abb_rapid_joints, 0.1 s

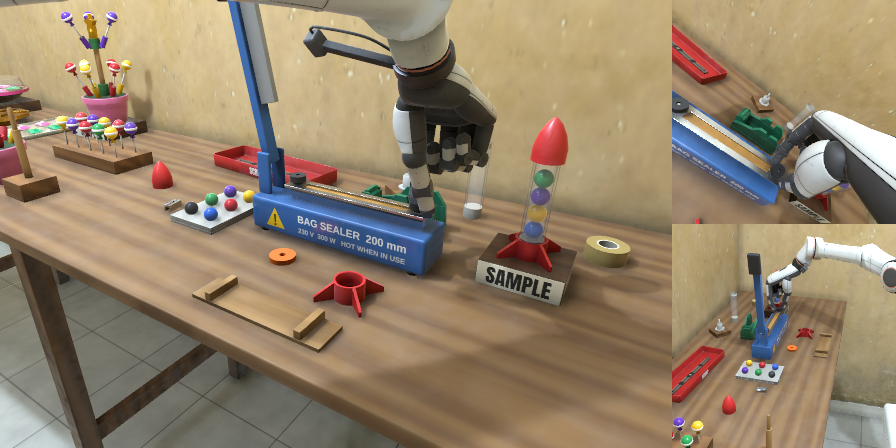R joints 43 28 68 9 67 -68, 643 -407 105, 0 0 -100, 100 -5 0, 0, tips 5 51 177, 36 79 178, 9 63 99, -14 59 88, -31 58 79. Torso joints 262. Base. Camera 59 -600 344, 79 45 -42, 49 -87 0
MoveAbsJ [43.2,27.9,67.6,9.1,67.5,-68.4], vmax, fine, tool0;
g_MoveTo 0.0;
Set_thumb [5.5,50.7,176.6];
Set_index [35.9,79.2,178.4];
Set_middle [9.2,63.4,98.6];
Set_ring [-13.9,58.9,88.1];
Set_little [-31.0,57.8,79.2];
Set_torso [262.0];
Set_base [0.0,0.0,0.0];

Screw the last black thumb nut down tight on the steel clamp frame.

MoveAbsJ [43.2,27.8,67.7,9.0,67.4,-68.2], vmax, fine, tool0;
Set_thumb [21.9,60.2,174.1];
Set_index [28.9,68.3,172.8];
Set_middle [9.2,63.3,98.2];
Set_ring [-14.0,58.9,87.8];
Set_little [-30.2,57.6,78.7];
Set_base [0.0,-0.1,0.0];
